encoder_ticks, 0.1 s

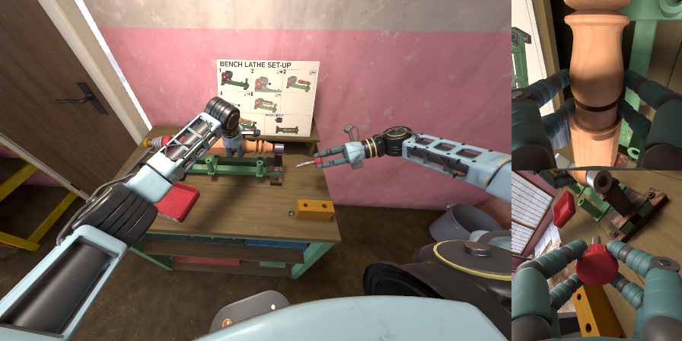R joints 42 90 -63 92 -21 60 -140, 458 -350 159, 33 83 -46, 48 -56 -67, 19, tips 19 -17 130, 19 18 130, -19 18 130, -19 -18 130. L joints 70 -8 -60 55 41 -78 33, 621 -99 152, 42 -20 -88, -83 30 -46, 46, tips 19 31 130, 19 -31 131, -19 -29 131, -19 28 130. Torso joints 689. Base. Head -16 49. Camera 129 -25 585, 62 -18 -76, -28 -96 0
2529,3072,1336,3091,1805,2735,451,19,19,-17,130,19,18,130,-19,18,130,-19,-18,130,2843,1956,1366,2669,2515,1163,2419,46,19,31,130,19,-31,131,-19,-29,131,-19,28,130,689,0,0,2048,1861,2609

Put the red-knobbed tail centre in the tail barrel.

2517,2928,1341,2897,1916,2836,322,3,18,1,123,20,-13,114,-18,-14,113,-18,13,113,2843,1957,1366,2672,2514,1162,2420,31,19,6,123,19,7,116,-19,6,116,-19,-6,116,689,0,0,2048,1861,2609
